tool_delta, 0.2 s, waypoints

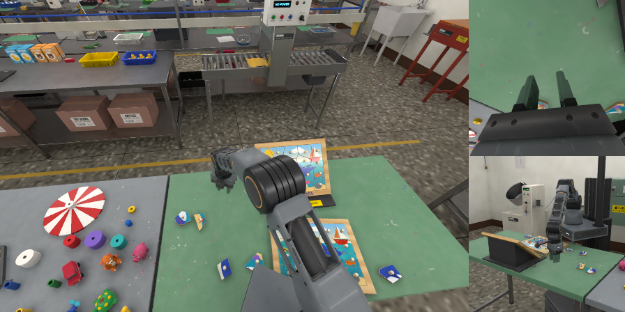R -42 707 466, 1 100 -1, 93 -1 -36, 34. Base. Camera 775, 0 74 68, 100 0 0

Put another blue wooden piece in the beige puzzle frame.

R501499503501500505500 B500500500
